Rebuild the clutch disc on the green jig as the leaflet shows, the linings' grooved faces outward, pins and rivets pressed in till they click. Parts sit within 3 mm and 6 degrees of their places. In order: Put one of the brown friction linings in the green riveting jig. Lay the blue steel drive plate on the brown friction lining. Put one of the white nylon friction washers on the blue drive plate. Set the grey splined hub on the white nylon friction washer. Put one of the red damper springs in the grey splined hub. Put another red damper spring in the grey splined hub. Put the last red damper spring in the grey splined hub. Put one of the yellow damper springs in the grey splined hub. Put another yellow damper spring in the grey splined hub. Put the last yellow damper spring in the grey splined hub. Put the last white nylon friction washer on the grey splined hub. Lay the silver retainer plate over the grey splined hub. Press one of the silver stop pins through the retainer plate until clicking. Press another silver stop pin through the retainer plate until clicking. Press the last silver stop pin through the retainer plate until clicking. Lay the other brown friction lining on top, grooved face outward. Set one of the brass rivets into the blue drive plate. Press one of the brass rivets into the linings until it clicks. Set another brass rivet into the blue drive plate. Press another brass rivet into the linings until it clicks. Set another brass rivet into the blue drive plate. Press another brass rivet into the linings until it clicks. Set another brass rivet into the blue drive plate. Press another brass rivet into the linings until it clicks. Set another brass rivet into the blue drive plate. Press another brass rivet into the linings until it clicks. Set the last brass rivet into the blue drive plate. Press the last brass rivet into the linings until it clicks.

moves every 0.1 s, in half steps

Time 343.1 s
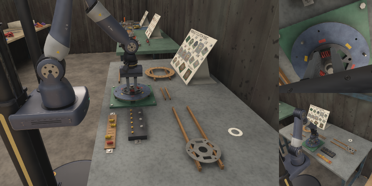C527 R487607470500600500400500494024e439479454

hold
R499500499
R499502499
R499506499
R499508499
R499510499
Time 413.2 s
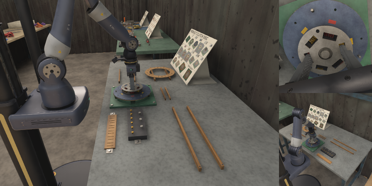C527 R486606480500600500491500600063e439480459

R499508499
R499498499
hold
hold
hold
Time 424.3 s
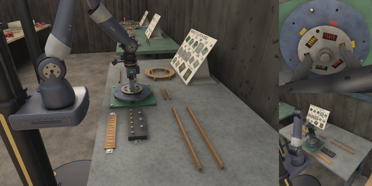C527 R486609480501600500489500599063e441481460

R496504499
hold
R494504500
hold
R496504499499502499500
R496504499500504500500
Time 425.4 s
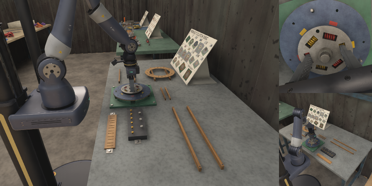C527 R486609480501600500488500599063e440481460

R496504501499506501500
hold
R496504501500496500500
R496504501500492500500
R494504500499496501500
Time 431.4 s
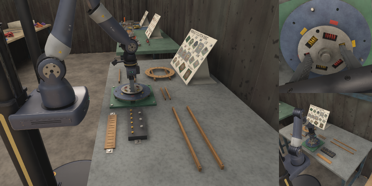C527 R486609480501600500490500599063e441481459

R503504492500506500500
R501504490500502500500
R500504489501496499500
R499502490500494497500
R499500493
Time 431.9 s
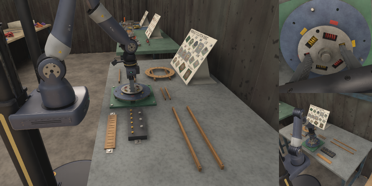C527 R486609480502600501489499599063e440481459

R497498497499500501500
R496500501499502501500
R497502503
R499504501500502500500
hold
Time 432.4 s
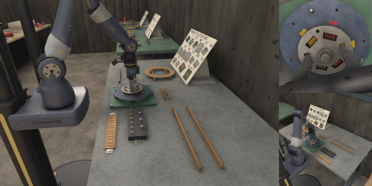C527 R486609480501600500490500600063e440481460

hold
hold
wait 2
R499500499
hold
hold
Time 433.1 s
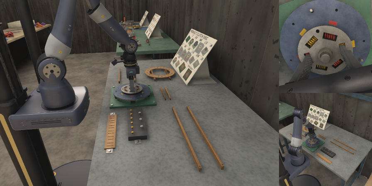C527 R486609480501600500490500600063e440481460

R499502501500502500510
hold
R500500500
R499488499
R500474494
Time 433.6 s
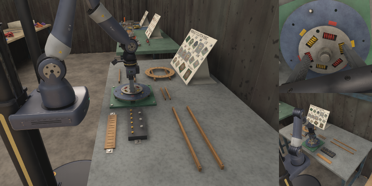C527 R486608480501600500491500600073e439480459

R503464477500500500493
R509462455
R513476431
R516492411500500500460
R517500404500500500460
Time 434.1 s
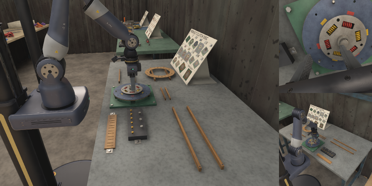C527 R488601469501600500491500600062e435477451

R517500404500500500464
R517500404
R519500405
R517500407
R516504408499502501500
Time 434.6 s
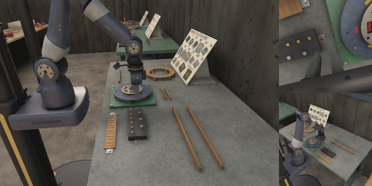C527 R494601440501600501491499600022e438478441

R515520421
R512538441
R507542468
R503534489
R499518499
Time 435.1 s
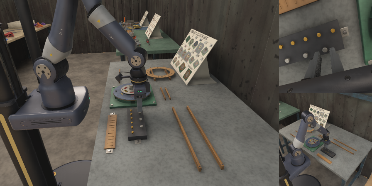C527 R497609427500600501492499600022e447483435

hold
hold
hold
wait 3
R499500501
hold
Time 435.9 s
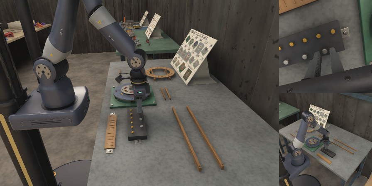C527 R497611427500600500492500600022e447483435

hold
hold
R499504499
R500512497
R500516497
R499514499
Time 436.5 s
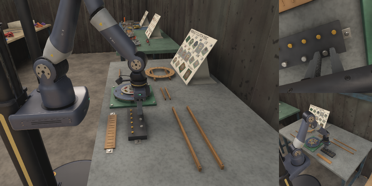C527 R497613427500600500492500600022e449484435

R499506499
hold
hold
R499500501500498500479
hold
hold
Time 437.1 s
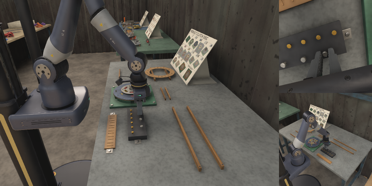C527 R497614427500600500491500600012e450484434

hold
hold
hold
R499484499
R499466499
R499440504
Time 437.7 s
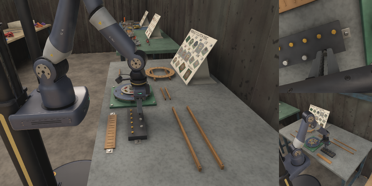C527 R497610427500600500491500600011e447483435

R497428514
R494442545
R494466576
R492484595
R491496599
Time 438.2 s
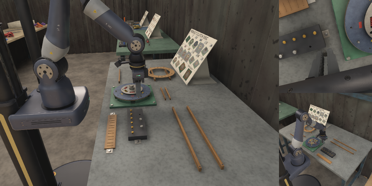C527 R495598442500600500491501600011e436477442

R491500599
R490500600
R491500599
R491500599
R491500602
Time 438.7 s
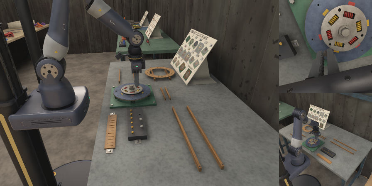C527 R493598469500600499491501600011e436478452

R492502600
R492514589
R494526574
R497532545
R498532518
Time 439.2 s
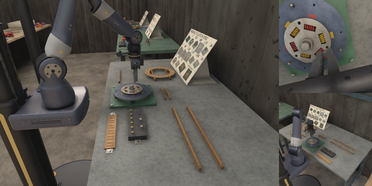C527 R491602491500600500491500600010e440481463

R499520501
hold
hold
R499498499
hold
R500500500
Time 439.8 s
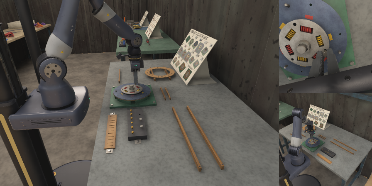C527 R491605491500600500491500600011e441482464

R500502500
R500506500
R499510499
R499508499
hold
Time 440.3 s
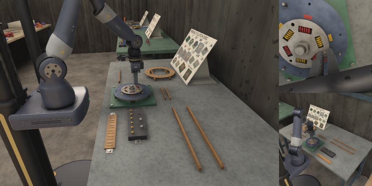C527 R491607492500600500491500600010e443483465

hold
R499504499
R499508499
R499510499
R499512499
R499512499
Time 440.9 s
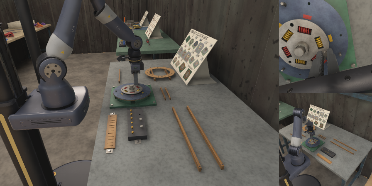C527 R491608492500600500491500600010e443484465

R499514499
R499516499
R499516499
hold
hold
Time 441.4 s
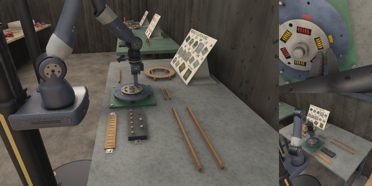C527 R491609492501600500491500600010e444484466

R499506499
R499500499
hold
R499498499500502500500
hold
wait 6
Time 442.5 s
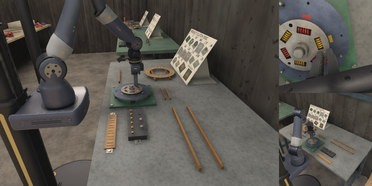C527 R491609492500600500492500600010e444484466

R499498499500500500511
hold
hold
hold
R500492497
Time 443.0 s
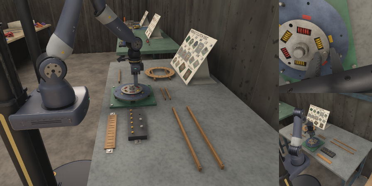C527 R491609492500600500492500600021e444484466

R500478497
R500466486
R500462463
R503470438
R506486415
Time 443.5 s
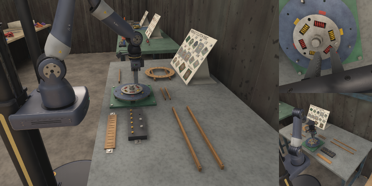C527 R492601484500600500492500600021e439480460

R506498404
R508500402
R506500401
R508498402
R508498402
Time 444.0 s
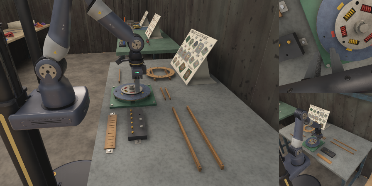C527 R495601455500600500492500600021e438478448

R506500401
R506500401
R508500402
R508500402
R508500402
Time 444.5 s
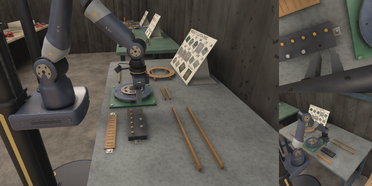C527 R496601430500600500492500600021e440479438

R508510411499498499500
R507530425
R506540449
R502538479
R499528496
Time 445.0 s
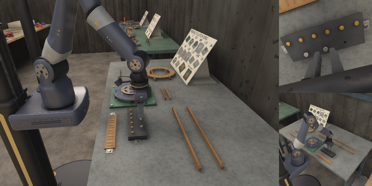C527 R498609414501600500491500600021e446483429

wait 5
R500500500
hold
hold
hold
R499506499
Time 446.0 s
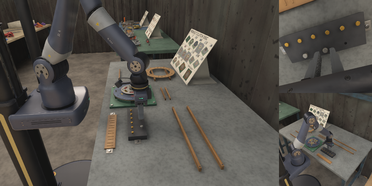C527 R498610414501600500491500600021e448484429

R497512500
R497516500
R499514501501500501500
R500508500
hold
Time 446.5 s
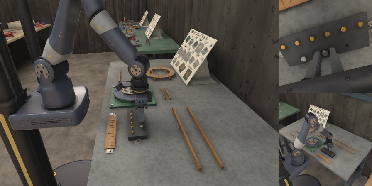C527 R498614414500600500491500600021e450486428

hold
R499500499500500500479
hold
hold
hold
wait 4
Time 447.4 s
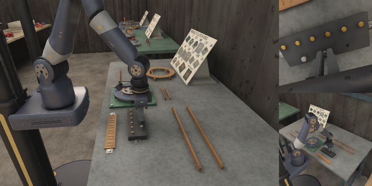C527 R498614414500600500491500600010e450486428

R499482501
R499464501
R497440506
R497426517
R494440551
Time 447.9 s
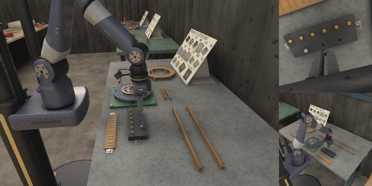C527 R498600417500600500491500600010e442481431

R492468583
R492488598
R491496602
R491500602
R491500602
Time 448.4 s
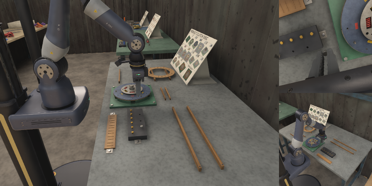C527 R495598444500600500491500600010e436477442

R491500602
R491502602
R492512595
R492524581
R495532549
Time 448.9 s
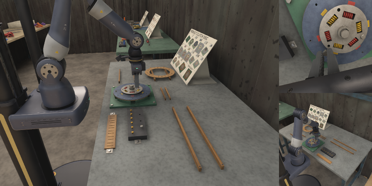C527 R493601469500600500491500600010e438479452

R500532520
R500522503
hold
hold
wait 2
R499502496
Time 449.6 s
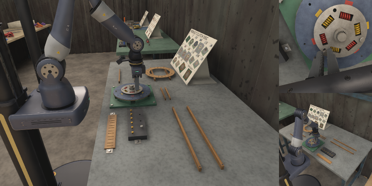C527 R493605470500600500491500600010e441480454

R499504496
R499508496
R499510499499500499500
hold
hold
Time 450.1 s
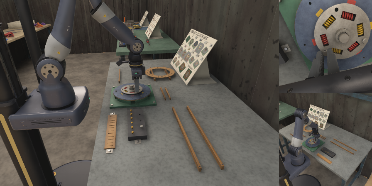C527 R493607470501600500491501600010e442481455

R499500499
R499504499
R499508499
R499510499
R499512499
R499512499
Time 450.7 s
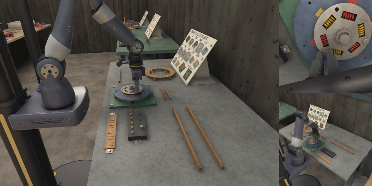C527 R493608470501600500491500600010e443481455

R499514499
R499516499
R499516499
hold
hold
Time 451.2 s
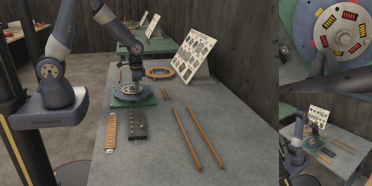C527 R493609470501600500491500600010e444482455

R499504499
R499500499
R499498499
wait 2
R499498499501500501511
hold
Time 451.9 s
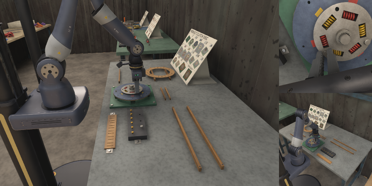C527 R493609470500600500491500600015e444482455

hold
hold
R499492499
R499478499
R500466486
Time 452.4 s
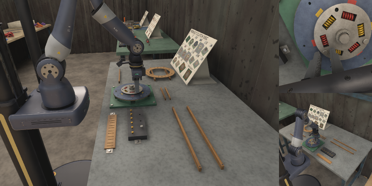C527 R493608470500600500491500600021e443481454

R502462462
R505472436
R506486415
R506496404
R505500400
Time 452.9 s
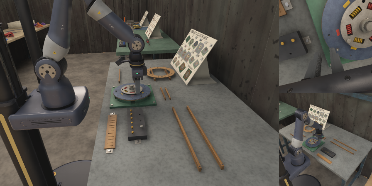C527 R495601452500600501491499600021e439478446

R506500398
R508500400
R508500402
R506500401
R508500400
